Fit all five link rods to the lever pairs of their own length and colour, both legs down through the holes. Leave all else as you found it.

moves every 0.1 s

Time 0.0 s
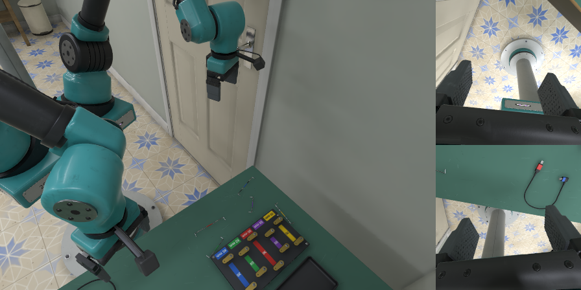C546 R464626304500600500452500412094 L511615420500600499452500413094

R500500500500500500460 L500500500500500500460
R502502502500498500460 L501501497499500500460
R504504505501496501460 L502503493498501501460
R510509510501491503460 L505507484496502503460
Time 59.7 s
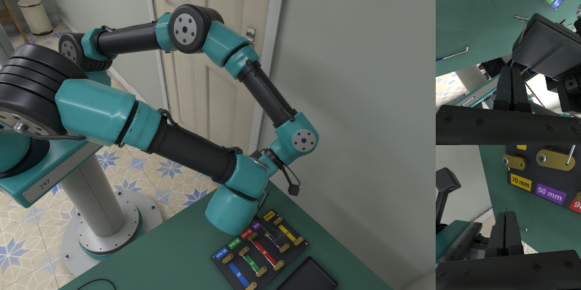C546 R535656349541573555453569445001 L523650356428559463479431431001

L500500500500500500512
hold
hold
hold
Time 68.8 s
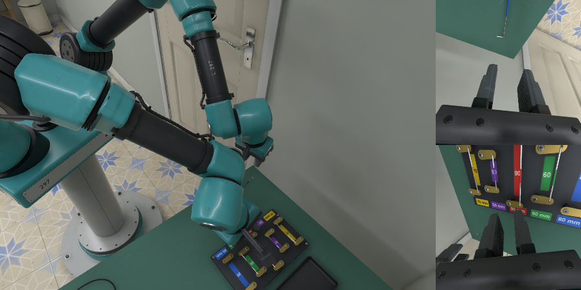C546 R525652328540588526441547435019 L535653383515597520421500561032

R466494501518492495500 L497515481505500496500
R467494501518492495500 L498518485504500497500
R474496500514494496500 L499515492502500498500
R483497500510496497500 L499509496
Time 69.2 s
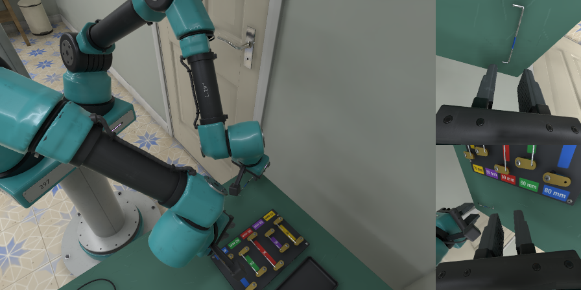C546 R513650328543577548450564442019 L534659377519595526421499561032

R491498501506497499500 L500504499
hold
hold
R500500499500500500500
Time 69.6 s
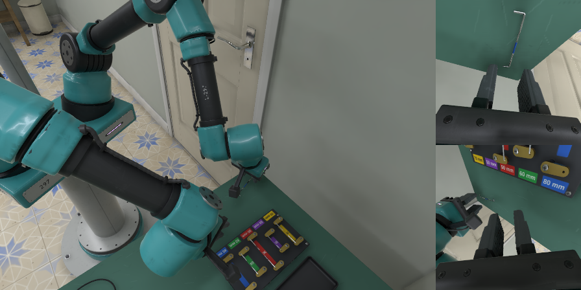C546 R509649328542572555453569445019 L534661376520595525421500561032

L500500500500500500479
R500500500 L501501501
L502502503
L503504505
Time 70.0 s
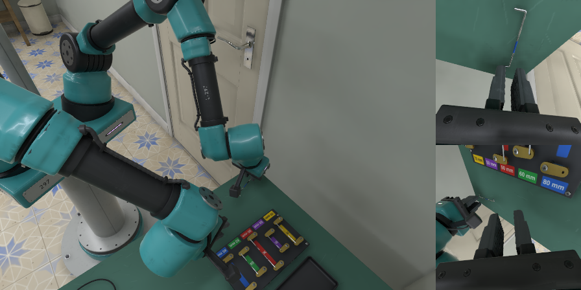C546 R509649328543572554453569445019 L535661377520595525421500561011

L504506507500499500500
L504506507
L503505504
L501504501
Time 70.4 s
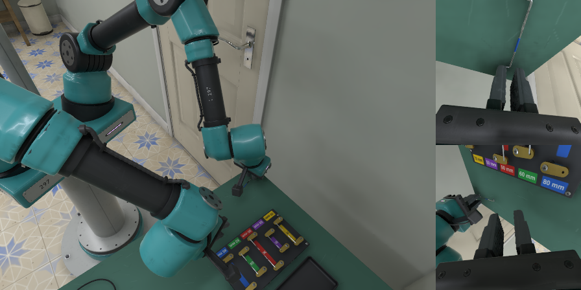C546 R509649328543572554453569445019 L536664380519595526420500560011

L500504501
L500504500
L500504500
hold
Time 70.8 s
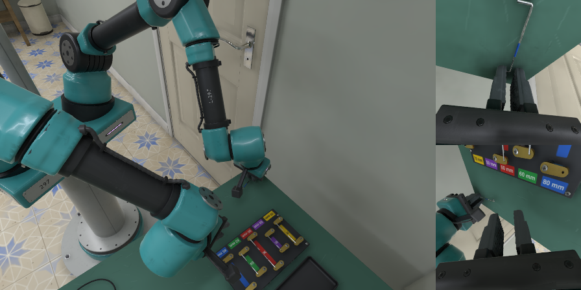C546 R509649328543572554453569445019 L536665380519595526420500561011

L500501500500499500489
hold
hold
hold
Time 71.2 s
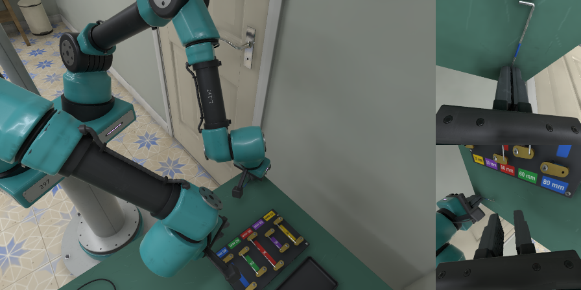C546 R509649328543572554453569445019 L536666380519595526420500560001

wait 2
L500498501
L500494501
L500487500
L500482499
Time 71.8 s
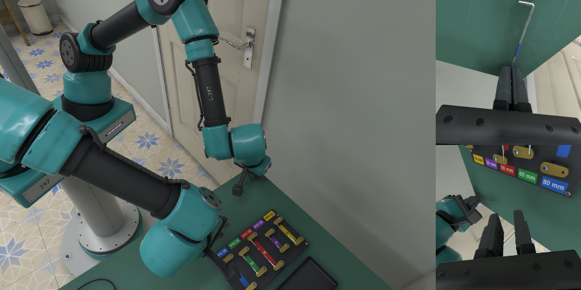C546 R509649328543572554453569445019 L536664380519595526420500560001

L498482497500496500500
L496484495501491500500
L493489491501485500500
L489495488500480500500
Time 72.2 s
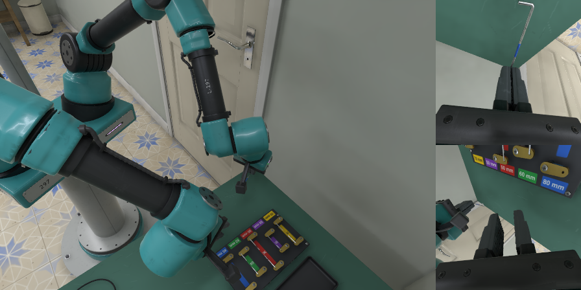C546 R509649328543572554453569445019 L535656378517595528414500552001

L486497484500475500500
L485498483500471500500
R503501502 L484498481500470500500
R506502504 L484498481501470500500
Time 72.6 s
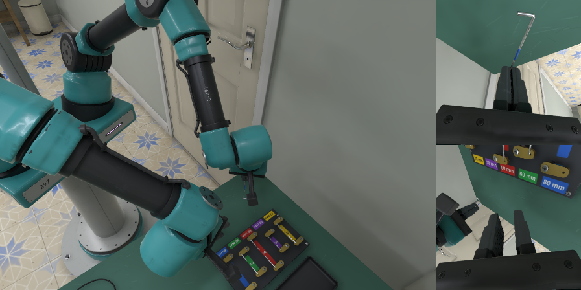C546 R510649328543572554453569445019 L528655370503595532400500508001

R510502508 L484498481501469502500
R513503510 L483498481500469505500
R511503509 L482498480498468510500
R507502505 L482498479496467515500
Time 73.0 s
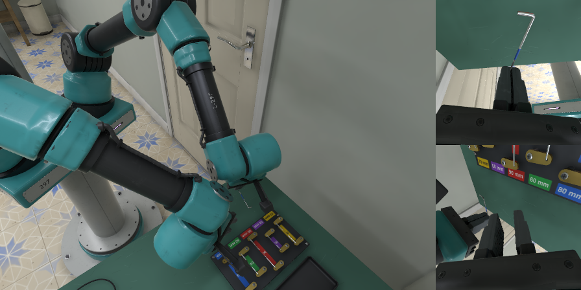C546 R514651332542572554453569445019 L521654363484594530406495467001

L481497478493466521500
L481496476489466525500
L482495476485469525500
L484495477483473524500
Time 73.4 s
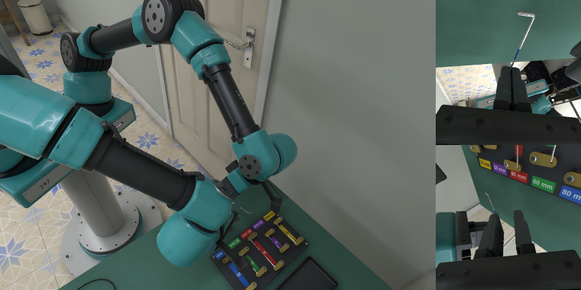C546 R515651333543572554453569445019 L511652351442582495446458427001

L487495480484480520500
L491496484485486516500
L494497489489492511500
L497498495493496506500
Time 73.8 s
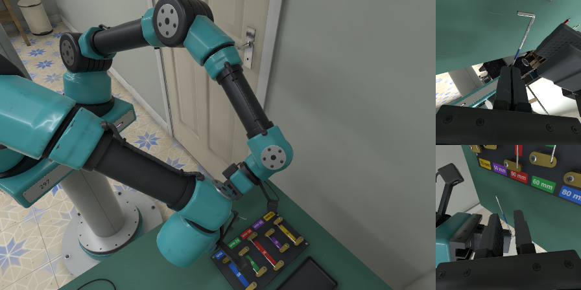C546 R515651333543572554453569445019 L507650344429562466476433429001

L498499498
L500500500499500501500
hold
hold
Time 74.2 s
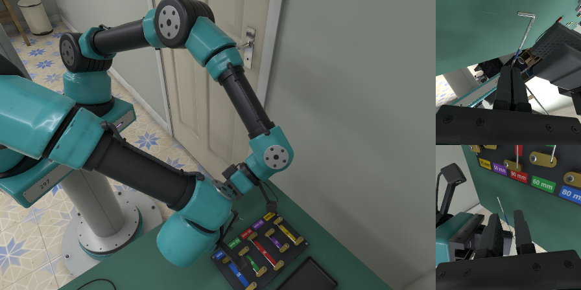C546 R515651333543572554453569445019 L506650343428559463479431431001

R501501502500499499490
R502502503499497498500
R504503505499495496500
R505504507499494494500
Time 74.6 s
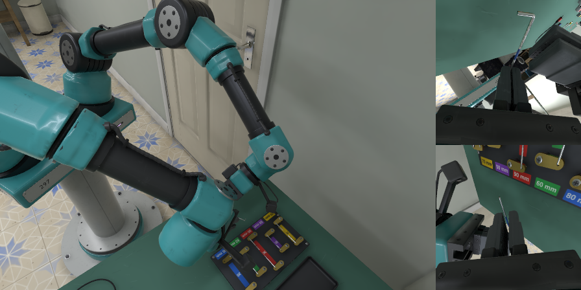C546 R516651334543571556458570442007 L506650343428559463479431431001

R505505507499495495500
R505504505499496496500
R504503504
R502503503
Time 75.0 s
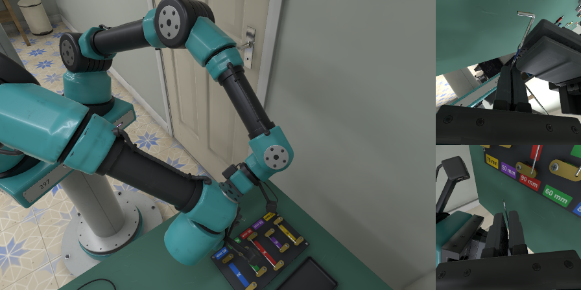C546 R518653336543570557466572439007 L506650343428559463479431431001

R501502502
R501502501
R501501501500499500493
hold
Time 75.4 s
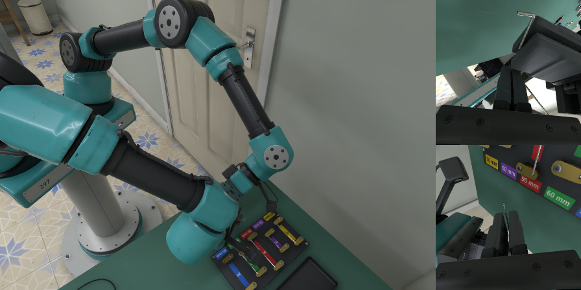C546 R519654337543570558466572439005 L506650343428559463479431431001

hold
hold
hold
hold
L500500500500500500512
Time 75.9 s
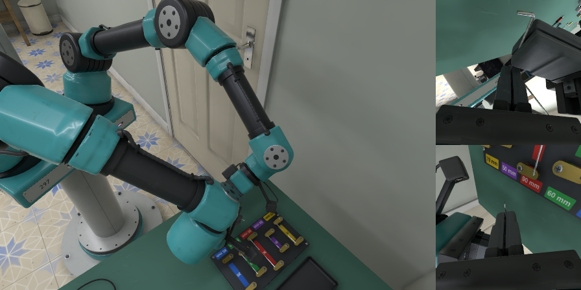C546 R519654337543570558466572439001 L506650343428559463479431431001

hold
hold
hold
L501499501
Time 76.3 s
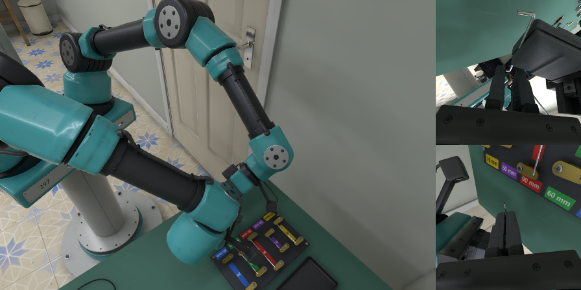C546 R519654337543570558466572439001 L506650343428559463479431431013

L502498502
L505496503
L508494504
R500500498498501500500 L510492505
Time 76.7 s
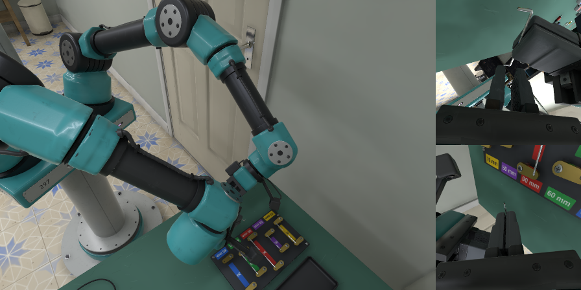C546 R519654337543570557466571439001 L509648345428559463479431431013

R500500494496503501500 L511491505
R501501489492505504500 L509492505
R502502481488507506500 L506495503
R503501476485509507500 L503497501
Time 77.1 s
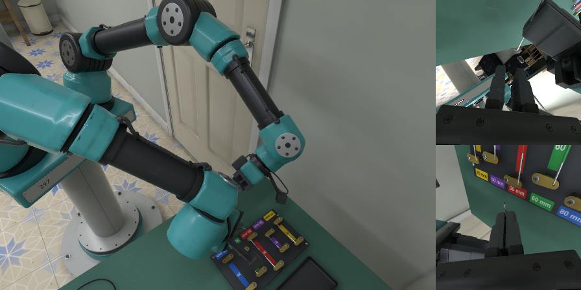C546 R519655330542580543456560433001 L512645346428559463479431431013

R503501474484510508500 L501499500
R503501476484510508500
R503501476484510507500
R502500476484510508500
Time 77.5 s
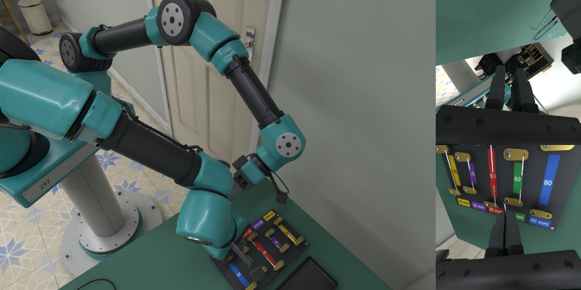C546 R520655321538590520442540429001 L512645346428559463479431431013

R502500476485509509500
R502500477485509509500
R502502475484510509500
R502503475484511510500
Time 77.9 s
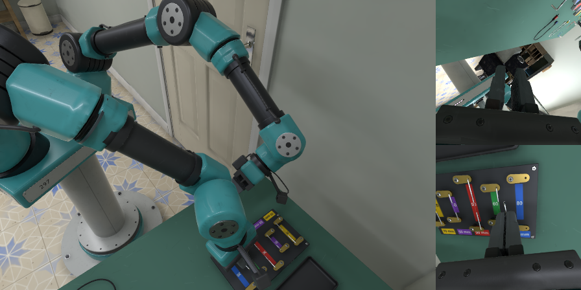C546 R521655309523597491427512433001 L512645346428559463479431431013

R501506480488509508500
R500507487492505505500
R500505493496502503500
R500503498
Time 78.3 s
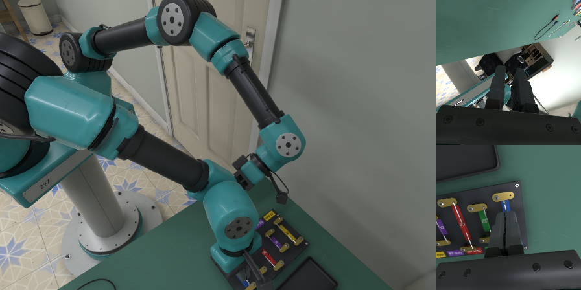C546 R521658304515597480422500438001 L512645346428559463479431431013

R500502500
hold
hold
hold
R500500498498500502500
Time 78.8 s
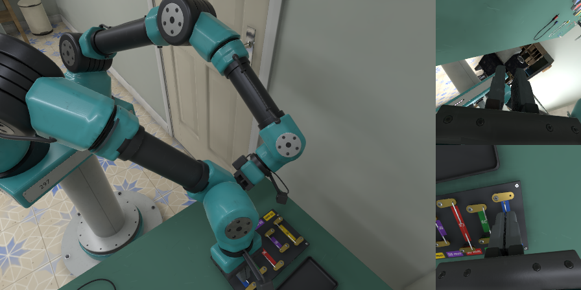C546 R521658304515597480422500438001 L512645346428559463479431431013

R499501495495500506500
R498502495494500508500
R499504497496500505500
R500505498
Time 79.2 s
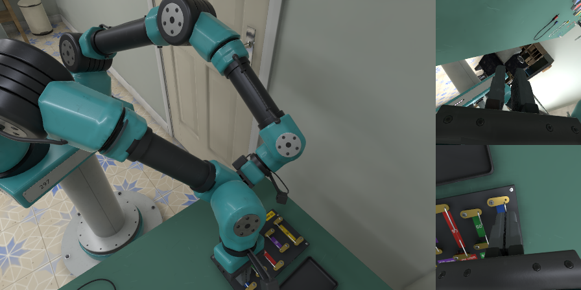C546 R521659302507596474423489438001 L512645346428559463479431431013

R500504498
R500502499
R500502500
hold
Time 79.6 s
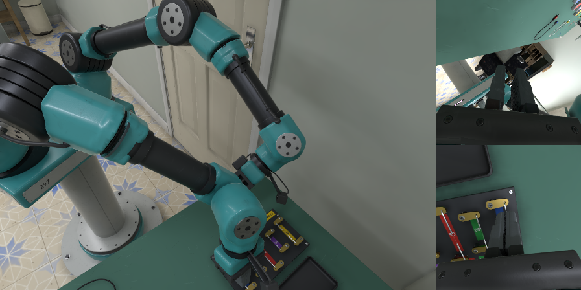C546 R521660302507596473423488438001 L512645346428559463479431431013

hold
R500501501
hold
R499501500
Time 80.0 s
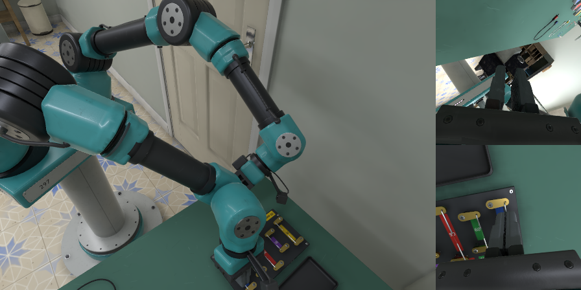C546 R521660302507596473423488438001 L512645346428559463479431431013

R498501499
R499501498
hold
R501500500
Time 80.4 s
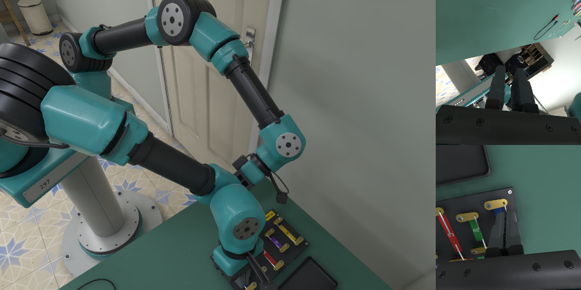C546 R520660302507596474422488438001 L512645346428559463479431431013

R502501500
R501501501
R501501500
R500502500
